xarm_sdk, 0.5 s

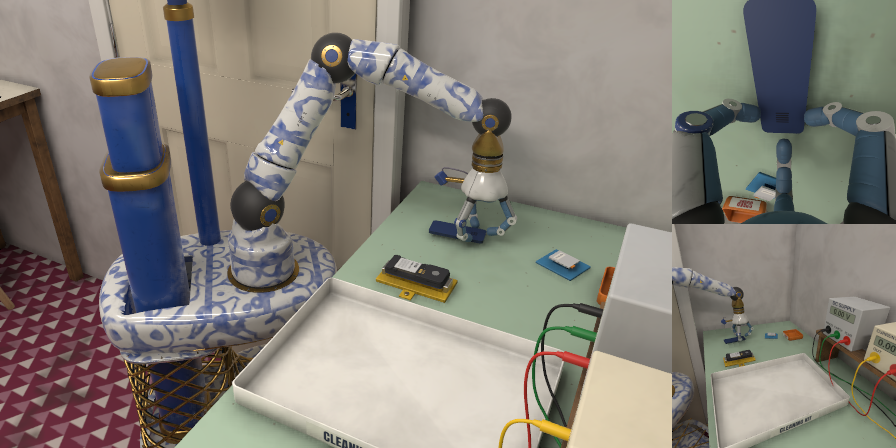R 516 -99 12, -1 -10 -100, 88 47 -5, 44, tips 0 -37 137, 28 17 134, -18 11 129. Base. Camera 53 -1119 698, 13 84 -52, 99 -16 -1
arm.set_servo_cartesian([516.5, -98.8, 12.2, -176.9, 4.5, 118.5])
arm.set_gripper_position(262)
arm.move_thumb(0.0, -36.5, 136.5)
arm.move_index(27.5, 16.8, 133.6)
arm.move_middle(-18.0, 10.6, 129.3)
base.move(0.0, 0.0, 0.0)

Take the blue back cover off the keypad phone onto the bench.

arm.set_servo_cartesian([516.6, -99.6, 7.6, -177.1, 4.6, 118.5])
arm.set_gripper_position(171)
arm.move_thumb(0.0, -30.6, 134.6)
arm.move_index(22.5, 10.8, 130.5)
arm.move_middle(-18.1, 10.8, 129.2)
base.move(0.1, 0.2, 0.0)
